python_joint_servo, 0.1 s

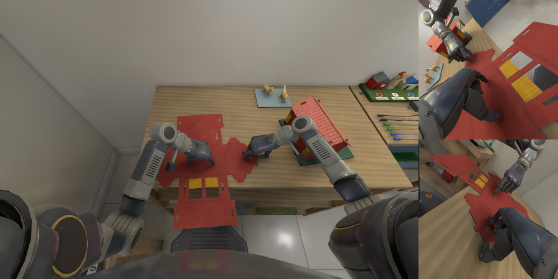R joints 64 43 -84 75 88 -80 -90, 418 -194 850, -1 13 -99, -7 99 13, 29, tips 16 16 107, 16 76 107, 6 43 74, -10 40 66, -21 39 60. L joints 21 13 -39 92 44 -89 -69, 384 31 866, 1 -1 -100, 1 100 -1, 57, tips 14 3 124, 15 -95 126, 6 -43 74, -9 -40 65, -21 -39 60. Torso joints 662. Base. Head 0 58. Camera 98 0 1509, 53 0 -85, 0 -100 0
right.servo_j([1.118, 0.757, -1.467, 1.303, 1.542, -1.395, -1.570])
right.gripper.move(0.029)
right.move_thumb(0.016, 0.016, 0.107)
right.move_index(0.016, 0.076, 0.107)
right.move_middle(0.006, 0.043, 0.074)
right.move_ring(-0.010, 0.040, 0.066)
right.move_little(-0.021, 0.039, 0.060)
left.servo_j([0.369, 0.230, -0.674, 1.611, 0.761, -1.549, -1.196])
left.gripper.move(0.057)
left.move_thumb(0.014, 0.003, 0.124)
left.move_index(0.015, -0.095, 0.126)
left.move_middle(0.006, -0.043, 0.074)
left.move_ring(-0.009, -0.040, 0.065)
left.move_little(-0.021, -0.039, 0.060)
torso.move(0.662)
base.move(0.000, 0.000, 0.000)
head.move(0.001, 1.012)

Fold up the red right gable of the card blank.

right.servo_j([1.112, 0.757, -1.465, 1.306, 1.548, -1.397, -1.563])
right.gripper.move(0.028)
right.move_thumb(0.016, 0.017, 0.107)
right.move_ring(-0.010, 0.040, 0.065)
left.servo_j([0.363, 0.217, -0.684, 1.578, 0.731, -1.526, -1.198])
left.gripper.move(0.042)
left.move_thumb(0.021, -0.003, 0.125)
left.move_index(0.015, -0.093, 0.126)
left.move_ring(-0.009, -0.040, 0.066)
left.move_little(-0.021, -0.039, 0.059)
torso.move(0.661)
base.move(0.000, 0.000, 0.001)
head.move(0.002, 1.011)
